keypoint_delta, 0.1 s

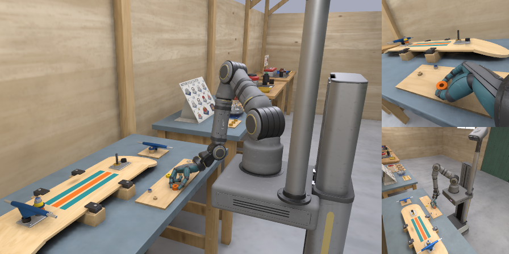R -53 540 1009, -32 61 -72, -92 0 40, 10, tips 13 23 104, 13 55 105, 6 37 55. Base. Camera 559, 0 29 96, 100 -1 0

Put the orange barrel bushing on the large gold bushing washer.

R499490501490499503509499495t501512497i502488497m500500499 B500500500
